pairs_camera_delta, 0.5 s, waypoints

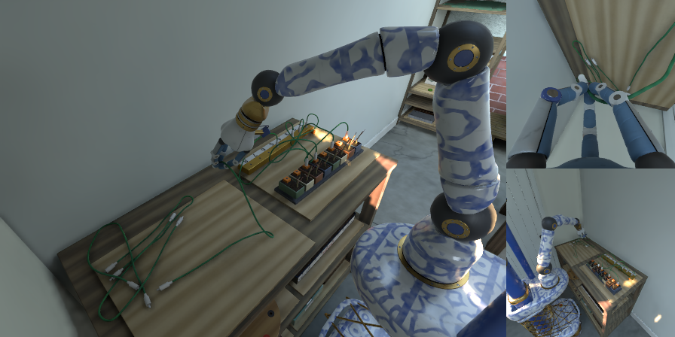R -89 -16 732, -49 61 63, 7 74 -67, 2, tips 0 -14 147, 6 2 149, -7 1 149. Base. Camera 1537, -3 -78 -63

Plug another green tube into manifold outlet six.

position x=+40 y=-70 z=+85 rotation rx=-15.4 ry=+23.9 rz=+14.1 grip=-2 thumb thumb_x=+0 thumb_y=+6 thumb_z=-3 index index_x=-14 index_y=-6 index_z=-7 middle middle_x=+14 middle_y=-5 middle_z=-7
